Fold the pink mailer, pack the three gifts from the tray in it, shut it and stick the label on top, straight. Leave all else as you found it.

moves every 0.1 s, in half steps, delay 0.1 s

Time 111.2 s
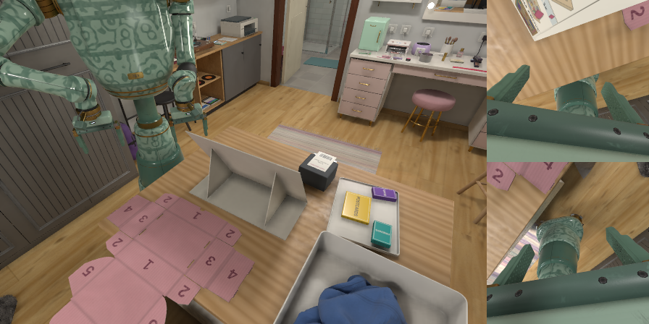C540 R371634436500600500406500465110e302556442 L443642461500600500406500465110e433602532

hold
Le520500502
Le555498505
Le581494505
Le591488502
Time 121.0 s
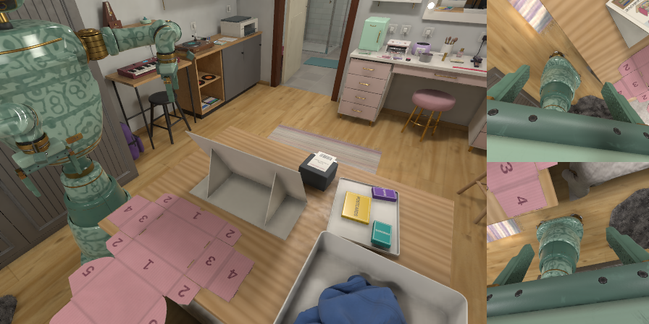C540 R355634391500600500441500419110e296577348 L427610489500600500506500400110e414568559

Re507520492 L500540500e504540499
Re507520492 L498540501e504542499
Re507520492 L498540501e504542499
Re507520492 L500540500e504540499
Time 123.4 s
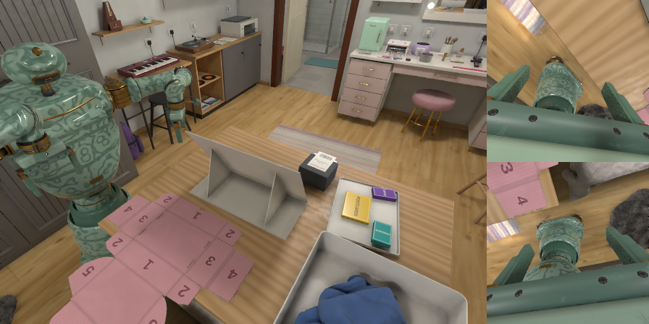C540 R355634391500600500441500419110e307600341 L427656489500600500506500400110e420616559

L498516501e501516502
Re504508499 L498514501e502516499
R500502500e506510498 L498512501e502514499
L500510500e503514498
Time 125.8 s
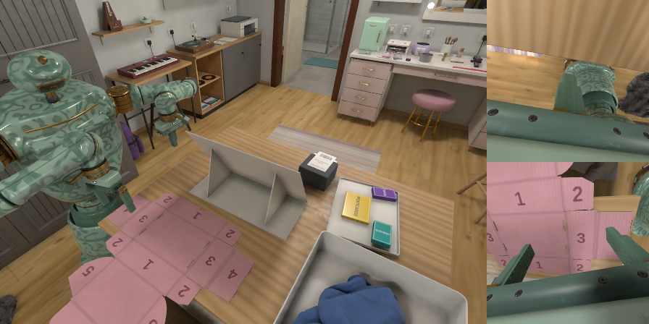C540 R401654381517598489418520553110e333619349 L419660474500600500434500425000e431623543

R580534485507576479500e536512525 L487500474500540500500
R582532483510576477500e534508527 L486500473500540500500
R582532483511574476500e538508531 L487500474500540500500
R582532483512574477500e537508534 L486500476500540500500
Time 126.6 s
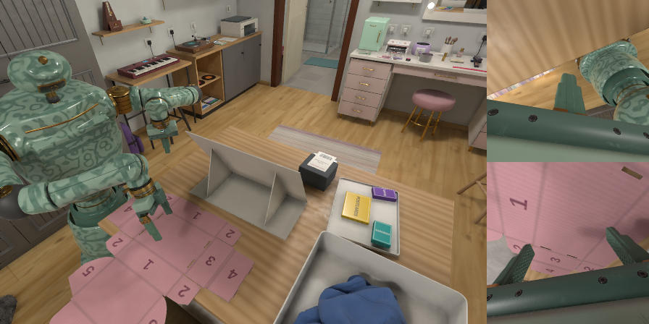C540 R435669374529594480515516598110e349624364 L414660463500600500403500474000e436626529

R566552483517570473500e532528546 L487500474499540498500
R548548487514554479500e524524537 L487500474498540501500e506500469
R531540491510536484500e516522526 L487500474498540501500e505496471
R515528496505518491500 L487498474500540500500e505500468
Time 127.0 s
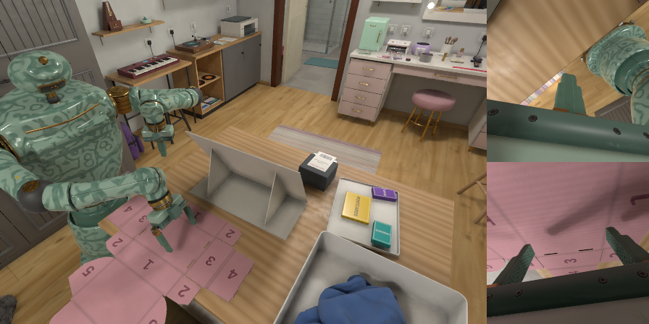C540 R446679371534591477553501585110e355629372 L412660458500600500400500504000e437625522

R504524499 L486500476500538500500
R501520502 L488500479500530500500
R500514500499500498500 L492498486500520500500
L495498494
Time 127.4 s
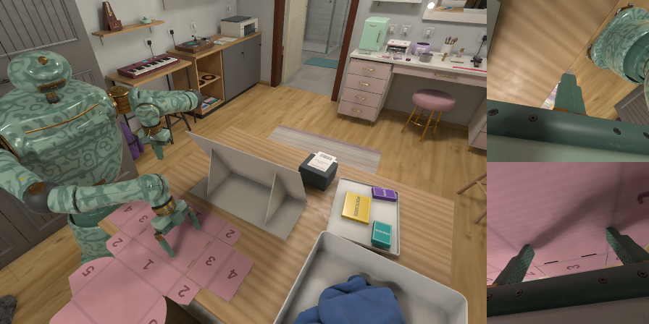C540 R446682371535591477555500583110e355631373 L410660453500600500403500526000e438626516

hold
R498506501
hold
R498508501
R498514501
R497518502
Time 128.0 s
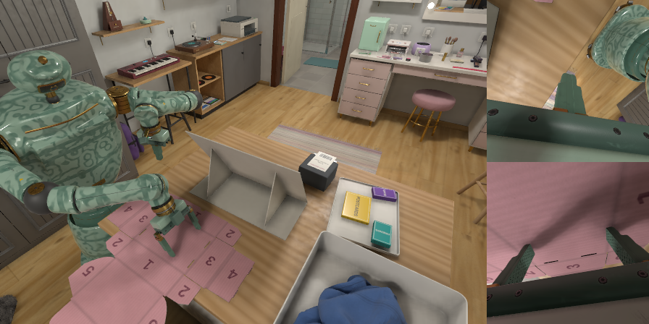C540 R446682371536590477555500583110e355631373 L410660453500600500404500526000e438627516

R488520510501494502500
R474520518502490503500
R457520529502484503500 L499500498
R446520535504480505500
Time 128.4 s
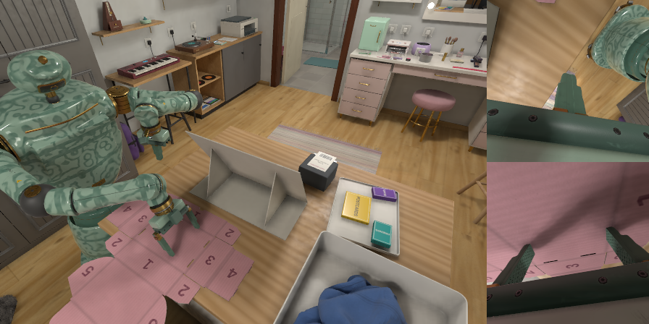C540 R444682373538590477552500586110e351632367 L410660453500600500403500526000e438627516

R442518536502476506500
R439518536502476506500
R439518536502476506500
R439518533502476506500
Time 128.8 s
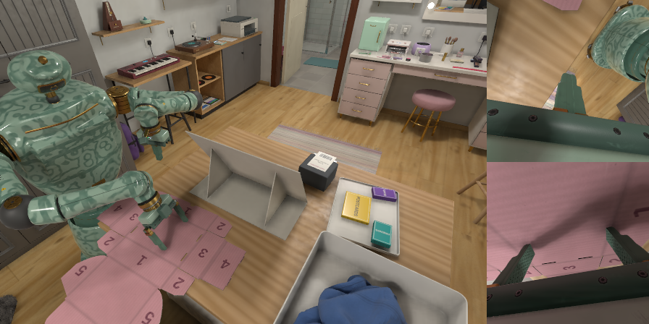C540 R433682380542589483538500593110e343633358 L409660453500600500403500526000e438627516

R438520532502476506500
R437520530502474506500
R434518527502474506500
R433518525501474507500
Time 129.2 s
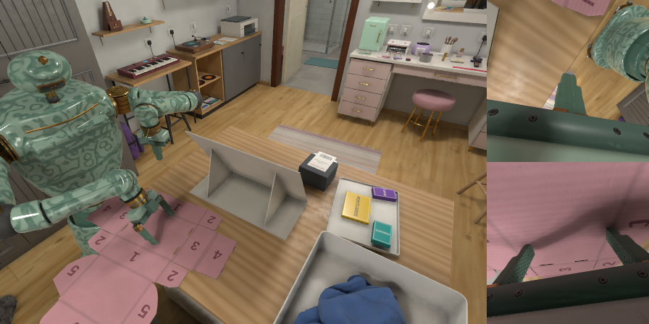C540 R422682385544589490522500598110e335633351 L409660453500600500403500526000e438627516

R432518524502474509500
R432520521501472507500
R431520519501470507500
R428518519501468507500
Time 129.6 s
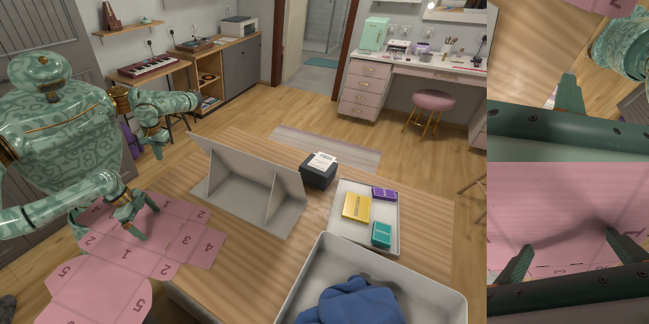C540 R410682390545589498505500600110e326634346 L409660453500600500403500526000e438627516

R426518516501466507500
R426518516501466507500
R434520514501466507500
R450520514498466507500
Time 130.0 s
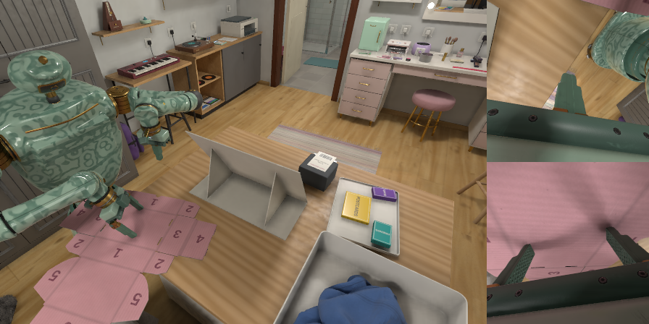C540 R397683393544589508483500599110e316634341 L409660453500600500403500526000e438627516

R461518516498464507500
R470520517498464507500
R476520514499470506500
R483520511498476504500
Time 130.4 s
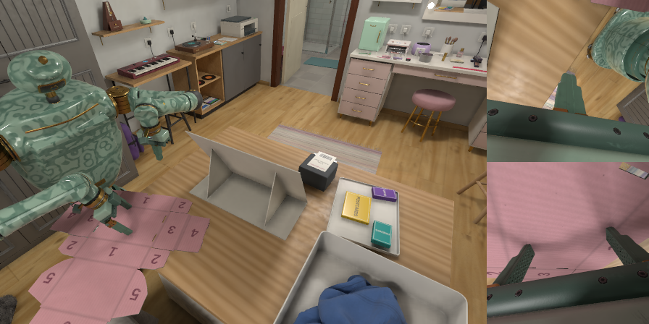C540 R391683395541590517462500592110e313633340 L409660453500600500403500526000e438627516

R488518507
hold
hold
L498506468500516500500
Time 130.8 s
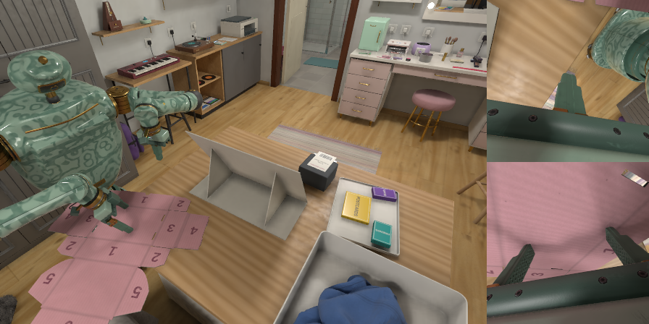C540 R390683396540590519456500590109e312633339 L409660453500600500403500526000e438627516

R493518503 L496514437500530500500e500508439
L496522411500534500500e496510418
L496524398499534498500e489520406
L501526392497536500500e481536400
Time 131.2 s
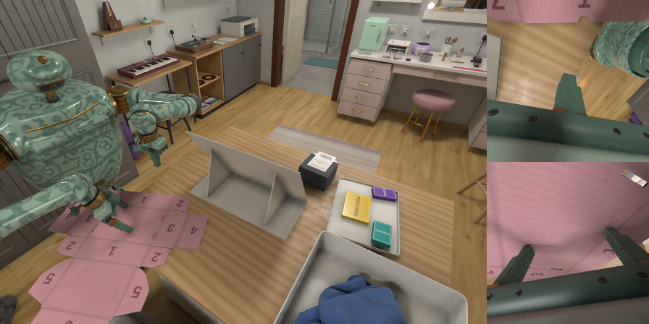C540 R390683396540590519456500590110e312633340 L409663440500600501410500544000e437629500

L511526392498536501500
L535528403498534501500e476532425
L557532414499534498500e474534442
L569542429496536498500
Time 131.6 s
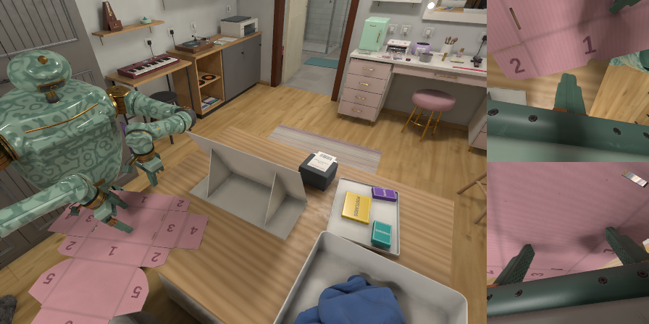C540 R390683396540590519456500590110e312633339 L413669419499600501424499565000e432636483

R494518502499496506500 L569554445496534498500
R494514502503496507500 L548560467499526498500e478548482
R494508502509496508500 L524556486499518498500e486536496
R494504502513498510500 L509542495
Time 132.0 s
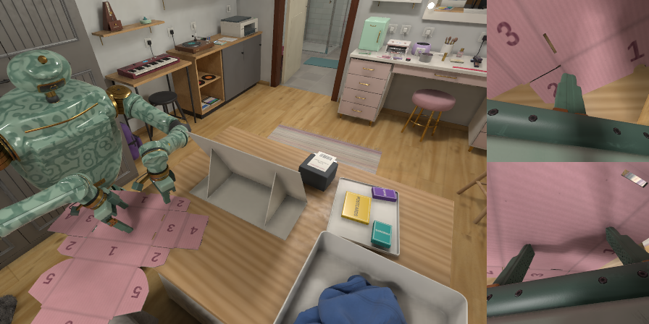C540 R390683396538590521455499589110e312633339 L425680409499600501440499580000e427646478

R496502501514498512500 L502526499
L500514500
R497506502507500505500 L500514500
hold
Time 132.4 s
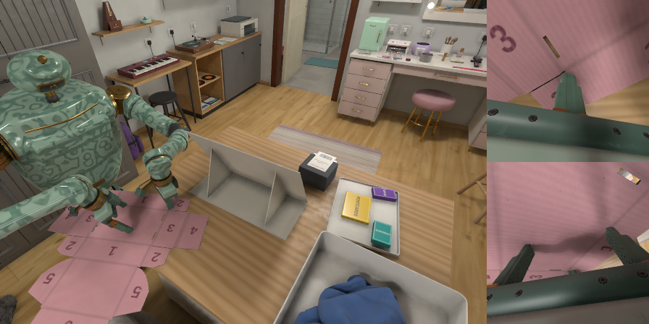C540 R390682396535590526454492588110e312633339 L425683409500600500442500581000e426648478

R497508502
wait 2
R492508499 L488516504500494500500
R486508498 L475516507500488500500
R479508496 L458518515501480502500
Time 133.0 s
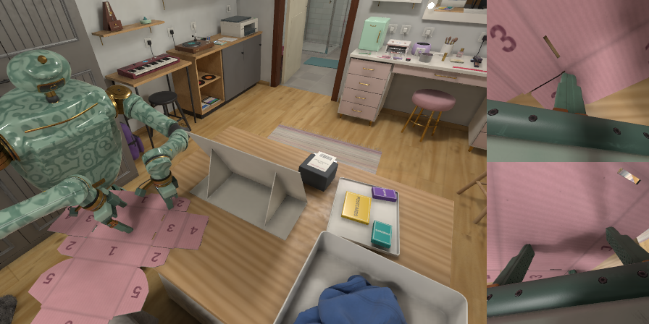C540 R390681396535590526454492588110e311633339 L425683409501600499440501580000e427647479

R476508496 L447518520502476503500
R476508496 L443518522502474503500
R477508500 L443518525502474503500
R477508503 L441518529502474503500
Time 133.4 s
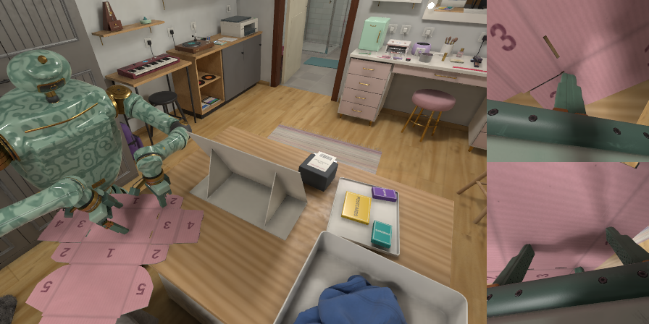C540 R386681395535590526454492588110e307633338 L416683412502600499427502569000e429645482

R475508507 L440516530502474503500e503508513
R479508509 L441518529502474503500
R485506510 L446518528504474505500
L450518527502474506500
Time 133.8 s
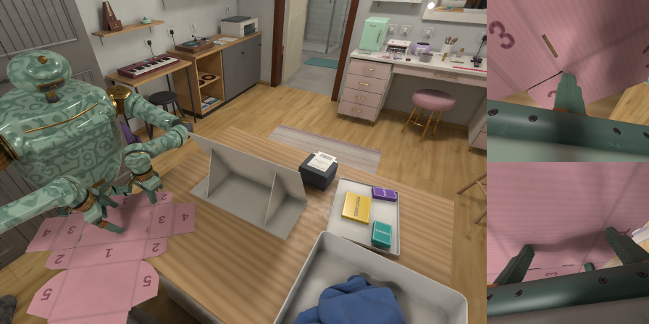C540 R382681396535590526455492589110e305633337 L406683417502600498416503554000e430644483

R501508507 L453518525504476505500
R505508506 L455518523504474505500
R509508505 L458518521505474506500
R511508507 L463518517503478507500
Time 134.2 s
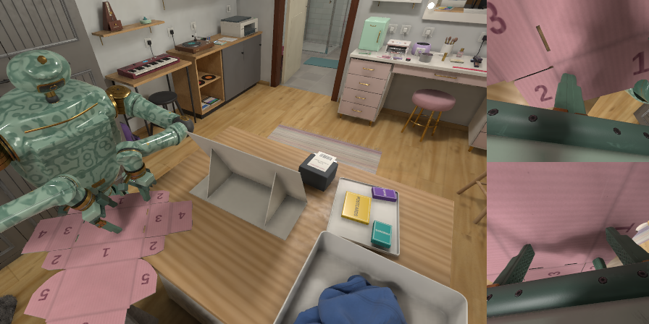C540 R381681396534590526456492589109e305633338 L399683420503600498407503537000e431641484

R511508507 L468518515502484506500
L476518512
hold
L483516508505500506500
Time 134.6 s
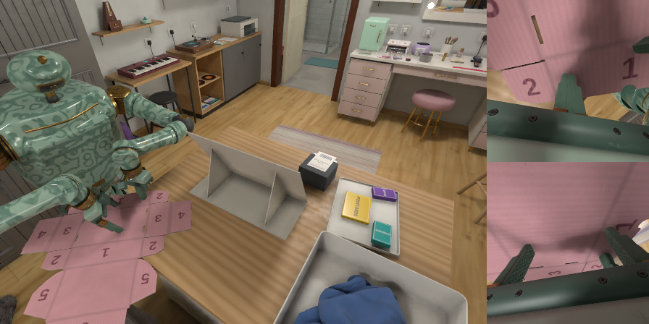C540 R382681396534591525456492590110e306633338 L397683421503600498404503529000e431640484

hold
hold
R510480500504494502500 L491518505
R521454494501492504460 L498520501
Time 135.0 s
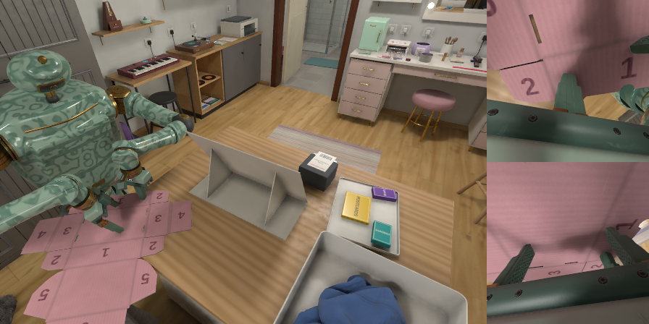C540 R382681396534590526456491589110e307632338 L396683421502600499404502529000e431640483

R545444482494484505460 L501522502
R566456470486478508460 L501524502
R585480463480476511460
R591500460479476512460
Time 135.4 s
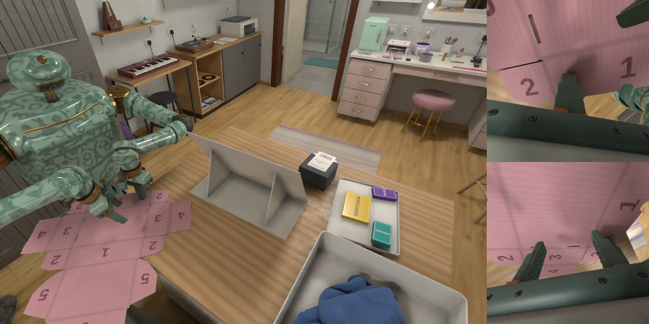C540 R391672393528593524448494585068e315625340 L396684421501600499404501529000e431640483

R594508461478476510463
R596510459479476509500
R596510459479476509500
R596512459479476509500
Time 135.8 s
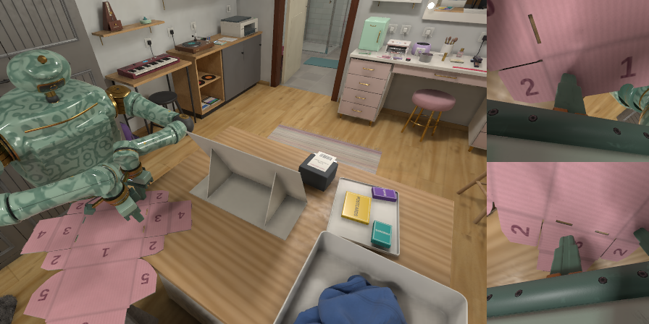C540 R412673384516598513432501573000e338618353 L396684421500600500404500529000e431640483

R590522462476476509500
R581536463478476507500
R554546475482482507500
R527548486490490503500
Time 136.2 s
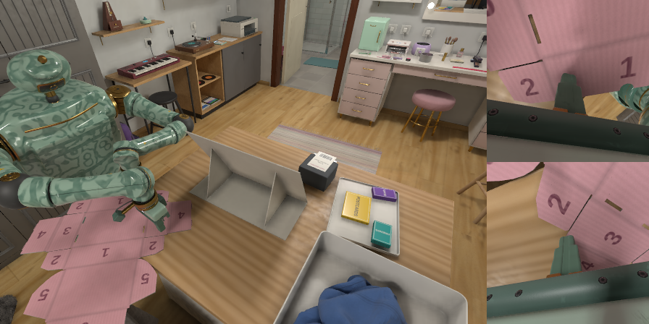C540 R429678377508600501420506560000e354619371 L396684421500600500404500529000e431640483

R509538493493496501500 L500524500
R502526496
R502518499
R500516497
